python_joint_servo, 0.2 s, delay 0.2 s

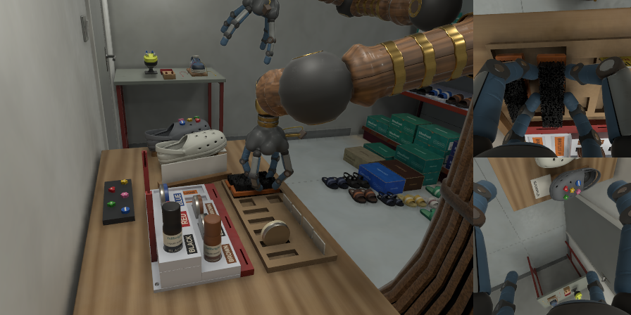R joints 83 90 -71 127 79 -96 83, 591 -475 414, 37 -17 -91, 67 -63 39, 195, tips 0 -110 179, 109 0 179, 0 109 179, -109 0 179. L joints 8 75 -103 98 73 -79 61, 532 -144 50, -1 0 -100, -85 53 1, 53, tips 0 36 178, 36 -2 178, 2 -36 177, -35 2 178. Torso joints 369. Camera 646 774 531, -3 -91 -40, -100 2 3
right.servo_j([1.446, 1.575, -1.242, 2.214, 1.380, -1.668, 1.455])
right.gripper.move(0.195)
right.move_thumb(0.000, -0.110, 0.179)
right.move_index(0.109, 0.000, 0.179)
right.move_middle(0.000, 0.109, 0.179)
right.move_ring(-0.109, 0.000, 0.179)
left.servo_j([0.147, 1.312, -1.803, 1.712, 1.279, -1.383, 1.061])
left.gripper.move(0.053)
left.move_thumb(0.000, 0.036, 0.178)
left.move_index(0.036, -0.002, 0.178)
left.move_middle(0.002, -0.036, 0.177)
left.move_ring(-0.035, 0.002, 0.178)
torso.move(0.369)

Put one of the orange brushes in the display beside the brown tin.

right.servo_j([1.445, 1.577, -1.239, 2.214, 1.382, -1.670, 1.456])
left.servo_j([0.247, 1.371, -1.800, 1.825, 1.160, -1.314, 1.102])
left.gripper.move(0.038)
left.move_thumb(0.000, 0.025, 0.173)
left.move_index(0.018, 0.005, 0.170)
left.move_middle(-0.001, -0.019, 0.170)
left.move_ring(-0.018, -0.003, 0.171)
torso.move(0.368)
